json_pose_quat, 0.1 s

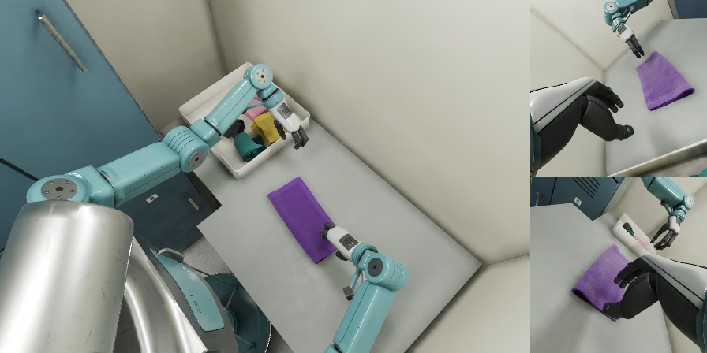R 483 -121 872, 2 12 -99, 15 98 12, 44, tips 15 17 124, 21 76 125, 4 76 125. L 603 190 937, 2 -13 -99, -15 98 -14, 40, tips 15 -19 125, 21 -75 125, 4 -74 125. Base. Camera 258 -181 1744, 23 37 -90, 76 -64 -7
{"right": {"position": [0.483, -0.121, 0.872], "rotation": [0.004, 0.073, 0.996, 0.059], "gripper": 0.044, "thumb": [0.015, 0.017, 0.124], "index": [0.021, 0.076, 0.125], "middle": [0.004, 0.076, 0.125]}, "left": {"position": [0.603, 0.190, 0.937], "rotation": [0.006, -0.077, 0.995, -0.067], "gripper": 0.040, "thumb": [0.015, -0.019, 0.125], "index": [0.021, -0.075, 0.125], "middle": [0.004, -0.074, 0.125]}, "base": [0.000, 0.000, 0.000]}

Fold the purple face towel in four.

{"right": {"position": [0.484, -0.120, 0.862], "rotation": [0.005, 0.069, 0.996, 0.063], "middle": [0.004, 0.077, 0.125]}, "left": {"middle": [0.004, -0.075, 0.125]}}
